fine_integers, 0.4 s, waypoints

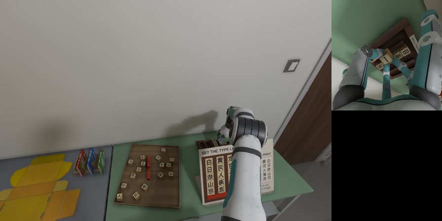R 657 -365 89, 0 1 -100, 13 99 1, 28, tips 0 -22 146, 102 -33 138, 13 18 146, -13 17 147, -107 -34 135. Base. Camera 29 166 876, 80 -16 -58, -20 -98 0
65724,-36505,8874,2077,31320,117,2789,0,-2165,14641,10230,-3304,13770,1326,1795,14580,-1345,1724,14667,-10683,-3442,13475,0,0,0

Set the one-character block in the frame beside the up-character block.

65928,-37122,6341,1395,31383,-6,1315,0,-1958,14534,10245,-3301,13760,1322,1545,14502,-1301,1477,14576,-10684,-3436,13494,6,-1,0
